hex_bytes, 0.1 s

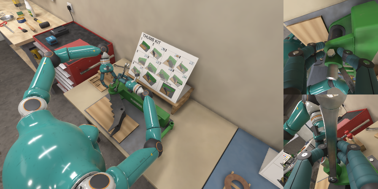R -140 697 760, -73 -1 68, 56 57 60, 0, tips 0 -3 143, 12 -1 145, -12 -1 145. L -216 774 759, 11 87 -49, 89 12 43, 27, tips 0 23 145, 12 -21 147, -12 -21 146. Base. Camera 900, 0 75 66, 100 0 0

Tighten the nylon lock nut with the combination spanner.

8017F78037F67EF7F1FFF8008008008008008008008008008167ED7DB800800800B7880084E8008007A48048007AC803800800800
